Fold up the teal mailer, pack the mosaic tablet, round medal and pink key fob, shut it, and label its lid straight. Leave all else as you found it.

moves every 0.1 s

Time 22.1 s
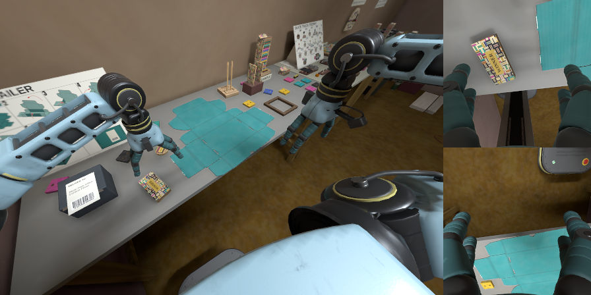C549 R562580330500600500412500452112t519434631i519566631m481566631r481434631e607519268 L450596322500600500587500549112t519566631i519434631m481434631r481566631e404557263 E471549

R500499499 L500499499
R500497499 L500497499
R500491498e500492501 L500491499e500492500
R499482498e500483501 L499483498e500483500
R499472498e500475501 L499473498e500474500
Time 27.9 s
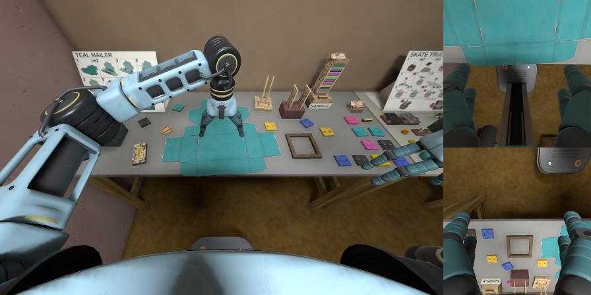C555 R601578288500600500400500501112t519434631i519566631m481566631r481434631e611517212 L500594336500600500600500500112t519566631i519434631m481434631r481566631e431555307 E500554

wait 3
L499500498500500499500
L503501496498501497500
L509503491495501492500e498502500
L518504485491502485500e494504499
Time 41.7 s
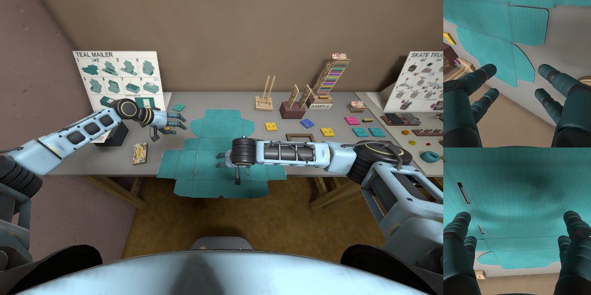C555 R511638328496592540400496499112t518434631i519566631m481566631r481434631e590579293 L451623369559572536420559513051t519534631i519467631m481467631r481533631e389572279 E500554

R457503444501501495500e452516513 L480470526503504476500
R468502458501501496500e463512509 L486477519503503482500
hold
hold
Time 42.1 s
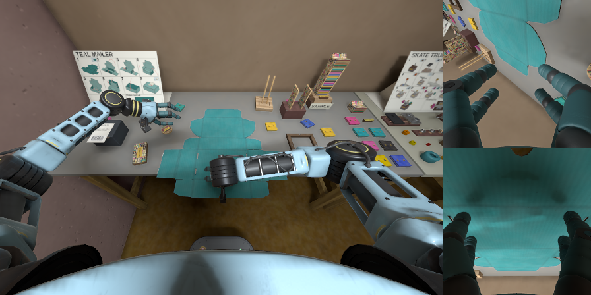C555 R501638316500591541400500501112t518434631i519566631m481566631r481434631e578582297 L447616375572559536433572516051t519534631i519467631m481467631r481533631e392575281 E500554

hold
hold
L501499499
hold
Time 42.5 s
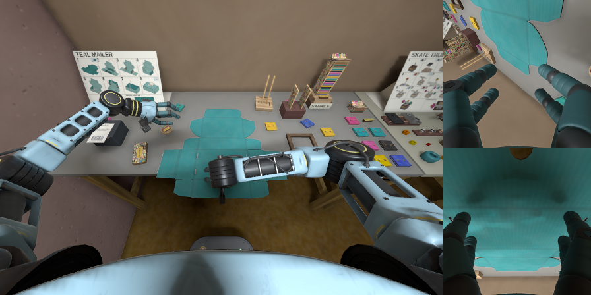C555 R501639316500591540400500500112t518434631i519566631m481566631r481434631e577583297 L447615376573559536433573517051t519534631i519467631m481467631r481533631e392575281 E500554

hold
R501500499 L502499499
R502501500
hold
hold
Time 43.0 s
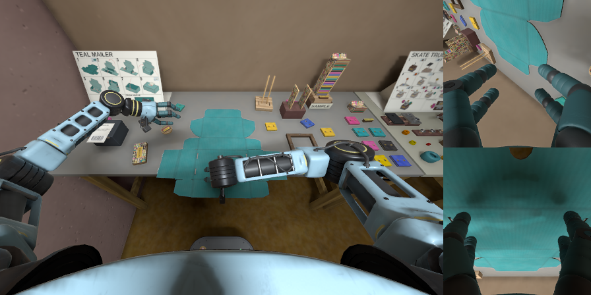C555 R501639316500591540400500500112t518434631i519566631m481566631r481434631e577583297 L447615376573559536433572517051t519534631i519467631m481467631r481533631e392575281 E500554

hold
hold
R500508500500501500500 L501501506501498496500
R499515501501502500500 L502502512502496492500
R499517499508502500500 L502503518503494488500
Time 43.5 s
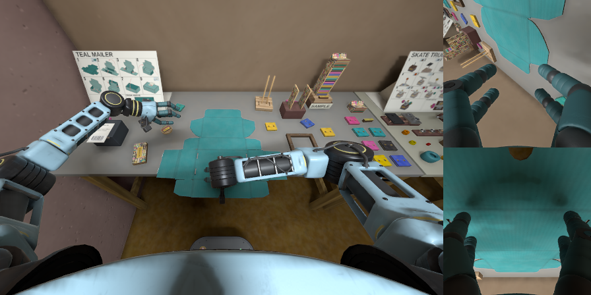C555 R501641316501591540400500501112t518434631i519566631m481566631r481434631e576583297 L447616377574556537435574516051t519534631i519467631m481467631r481533631e393576282 E500554

R499513496516501500500 L502504520503493487500
R500509493523500500500 L502503521503492486500
R500506492526500500500 L502503521504492486500
R500507492527500500500 L502504521504492486500
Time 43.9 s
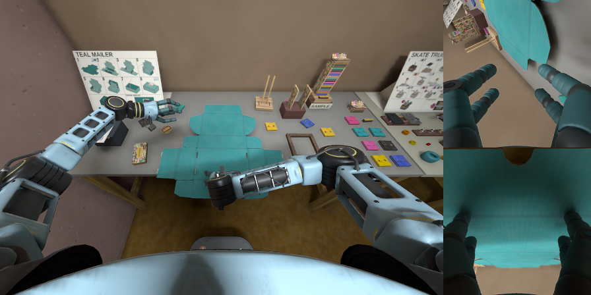C555 R501644316502582557400500502112t518434631i519566631m481566631r481434631e574587296 L448617384578544544446583514051t519534631i519467631m481467631r481533631e397581284 E500554

R500507493526500500500 L502504519504493487500
R500505495519500500500 L502503514502495490500
hold
R500501498505500500500t501500500 L501500502501498498500
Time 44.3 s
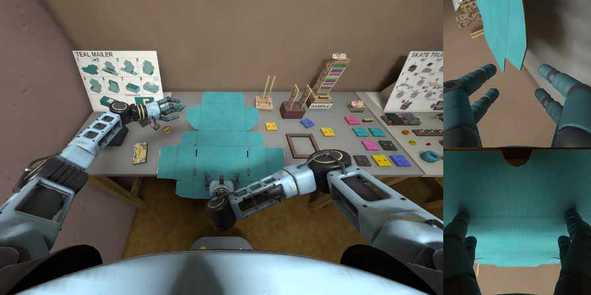C555 R500645315502568573400500502112t518434631i519566631m481566631r481434631e570590294 L448618389580533550455588514051t519534631i519467631m481467631r481533631e403585286 E500554

hold
hold
Rt501501500
L502500500499500500500
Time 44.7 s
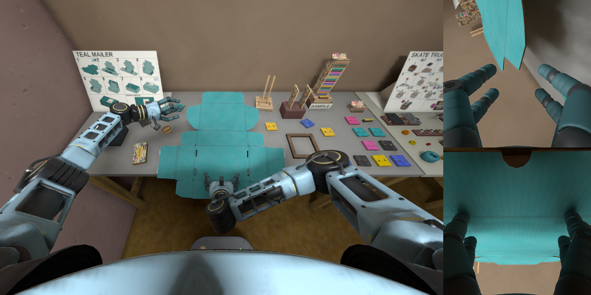C555 R500645314502566575400500502112t519433631i519566631m481566631r481434631e570590294 L448618390580532551455588514051t519534631i519467631m481467631r481533631e403585286 E500554

L511506503496500500500
Ri500499501 L522513507492501500500
Rt500501500 L533514507492501500500
Ri500499500 L540511506e522498515
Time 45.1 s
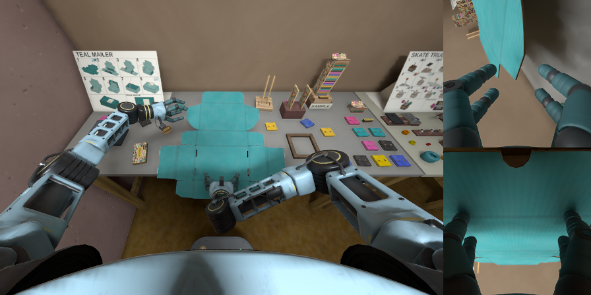C555 R500645314501566575400500502112t519434631i519566631m481566631r481434631e570590294 L454621392580535548456589508051t519534631i519467631m481467631r481533631e408585290 E500554

L543504504
L543501502
R501499499503500500500 L535504502
R501496500506500500500 L526509502
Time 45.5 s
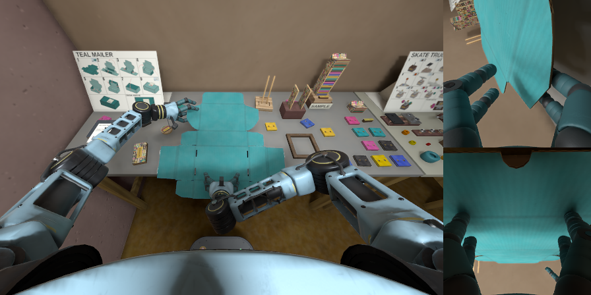C555 R500645314502566576400500502112t519434631i519566631m481566631r481434631e570590294 L465623393580536547455589507051t519534631i519467631m481467631r481533631e412585292 E500554

R501488511507500499500t500501501 L515509501
R501479525507500499500
R501477540506500499500e505480511
R501481545505500500500i500501500e506479511
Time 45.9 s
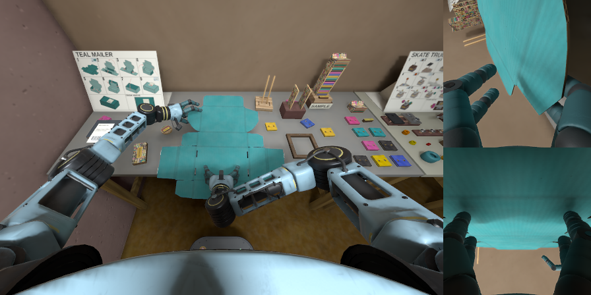C555 R500640322502560580400501503112t519435631i519566631m481566631r481434631e570588296 L469625393580536548455589507051t519534631i519467631m481467631r481533631e415586293 E500554

R501495535t500499500
R501510521 L501498497501500501500
R501519508 L501494492507503501500
R501520501i500499500 L501488486514506501500
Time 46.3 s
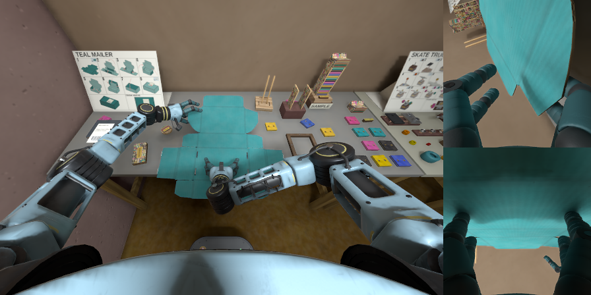C555 R500641329502558582400500503112t518433631i519567631m481566631r481434631e570585297 L469624392580535548455589510051t519534631i519467631m481467631r481533631e414586292 E500554

R501516499t500501500 L500485482519509501500
R501514499 L500484481522511501500t500498500
L500484481523512501500
L501484480523512501500t500497499
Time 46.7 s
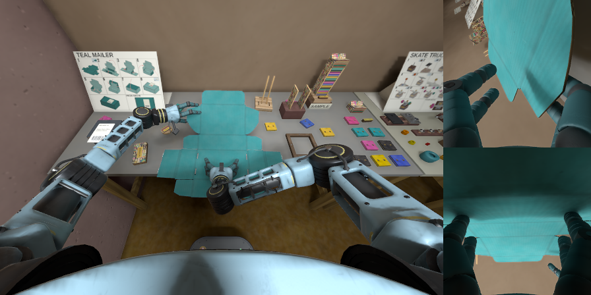C555 R500643330502557582400498504112t516432630i519566631m481566631r481434631e570587297 L469619387585525545457583535052t519535632i519467631m481467631r481533631e410590289 E500554

Rt503503501i500500501 L500485480523512501500t500497499e491507489
L500486481521511501500
Rt504503501 L500489486516508500500t500497500
Rt504503501 L500494492509505500500t500497500
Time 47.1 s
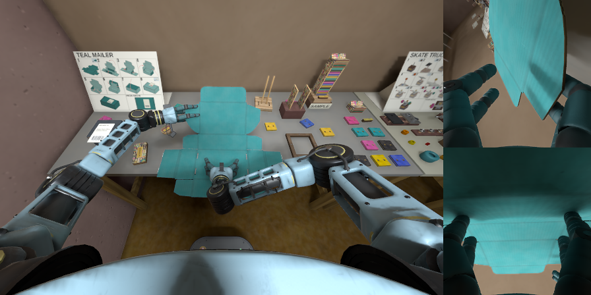C555 R500643330502557582400498503112t516433630i519566631m481566631r481434631e570587297 L469615382590517541461573557051t519534631i519467631m481467631r481533631e408592285 E500554

Lt500496500
Rt505504502i500499500
hold
Rt506504502
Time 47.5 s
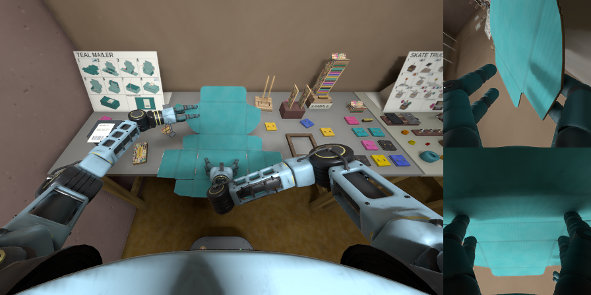C555 R500643330502557582400498503112t516433630i519566631m481566631r481434631e570587297 L469615381590516540462571559050t519533631i519467631m481467631r481533631e408592285 E500554

Rt506505502 L500499499500501500500
Rt506505502 L501497494503504501500
Rt507505502 L501495489507508503500
Rt507506502 L501493485510511505500t500497499
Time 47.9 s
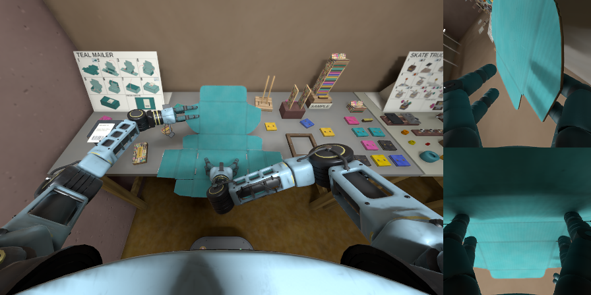C555 R500642330502557582400499503112t517433631i519566631m481566631r481434631e570586297 L469614379592516536463568563050t519533631i519467631m481467631r481533631e408592285 E500554

Rt507506502i500499501 L500492483512513505500
Rt507506502 L500492482512513505500
Rt507506502 L500492482512514505500
Rt507506502 L500494480513515507500
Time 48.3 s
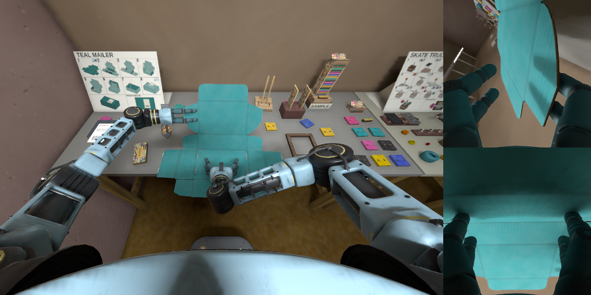C555 R500642331502557582400500503112t518433631i519567631m481566631r481434631e570586298 L469612374595517525470557576050t518533631i519467631m481467631r481533631e406591285 E500554

Ri500498501 L500496478514517509500t500498500
L500498475514518511500
Rt507507502 L500499475514519512500
L499499475514519512500
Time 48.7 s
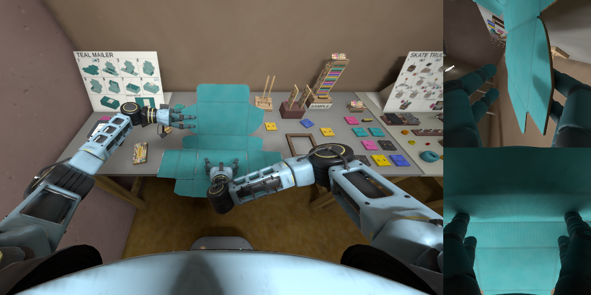C555 R500642331502557582400500503112t518433631i519567631m481566631r481434631e570586298 L469611366596525510480541589050t518533631i519467631m481467631r481533631e404589285 E500554

L499499475514519512500e491488502
Ri500497501 L499502475514516512500
L500505474515514512500
L500507474515512511500
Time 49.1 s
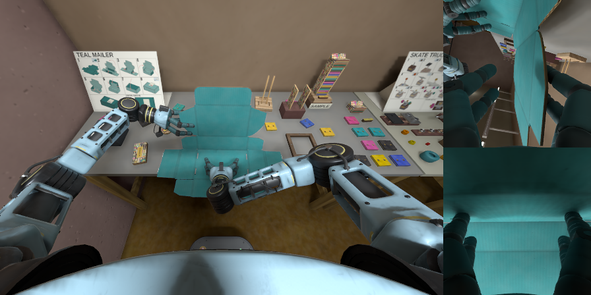C555 R500642331502557582400500503112t518433631i519567631m481566631r481434631e570586298 L469612358593537499491524597050t518533631i519467631m481467631r481533631e401586284 E500554

Rt507507502 L500508474515511511500
L499508475515511511500t500498501
Ri500496501 L500509475515510511500
Rt507508502 L500510473513510509500
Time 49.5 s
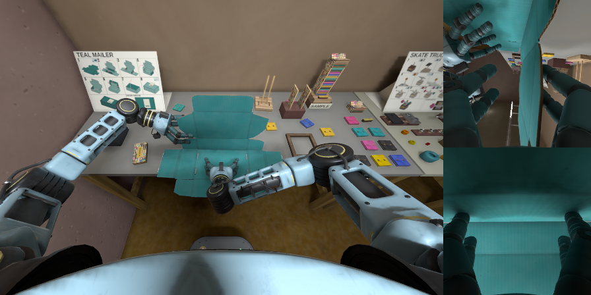C555 R500642331502557582400500503112t519433631i519567631m481566631r481434631e570586298 L468614350588548496500507600050t518533632i519467631m481467631r481533631e396586280 E500554

L500512470510509506500
L500514468507508504500t500497499
Ri500495502 L499515467505507503500
L499518466506507503500
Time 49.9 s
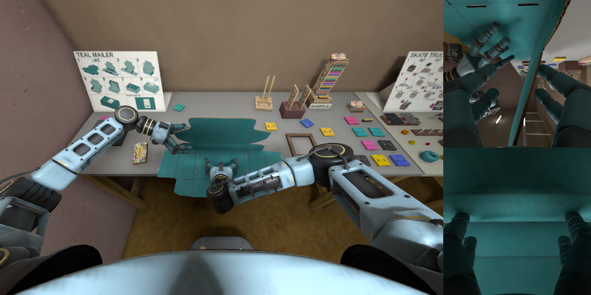C555 R500642331502557582400500503112t519433631i519567630m481566631r481434631e570586298 L468618341585552494508499600049t518532631i519467631m481467631r481533631e391586275 E500554

L499522466506508502500e492509477
Ri500495503 L499522470506507501500t501499500e501522475
L500520476505506500500e512535473
Rt506509503i500494503 L501518480505505500500e525548472
